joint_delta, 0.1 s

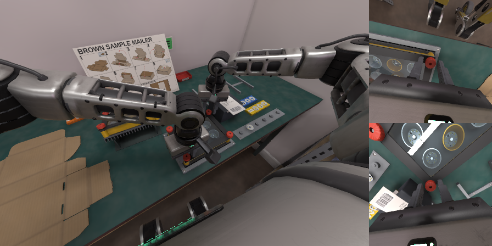R joints 89 59 -101 104 -93 79 67, 434 -283 73, 1 0 -100, 38 93 0, 36. L joints 93 -7 -104 101 90 -75 -67, 274 -106 73, 0 0 -100, -9 100 0, 35. Torso joints 350. Base. Head -23 50. Camera 111 -30 459, 59 -25 -76, -39 -92 0

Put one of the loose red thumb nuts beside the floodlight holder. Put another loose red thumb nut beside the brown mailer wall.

R489500513500494506802500 L496502503501495496198500 B500500500
